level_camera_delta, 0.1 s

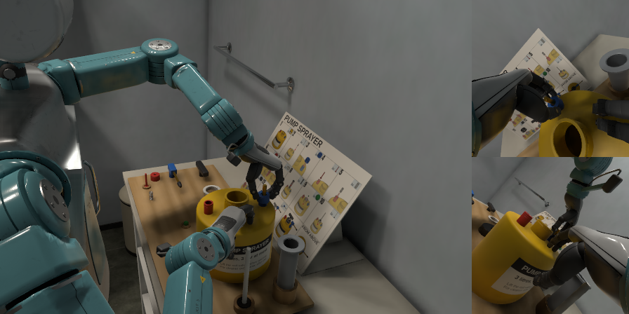R 30 547 662, 28 82 50, 39 -58 72, 70, tips 15 4 124, 24 89 126, 7 90 125. L 88 501 769, 0 100 1, -94 0 -33, 22, tips 15 -29 124, 24 -66 125, 5 -67 125. Base. Camera 696, 2 47 88, 100 -5 0

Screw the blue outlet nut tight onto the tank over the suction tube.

R501518500494500504485t500500500i500500499m500486500 L502502500499551501485t503476492i498511497m500512496 B500500500
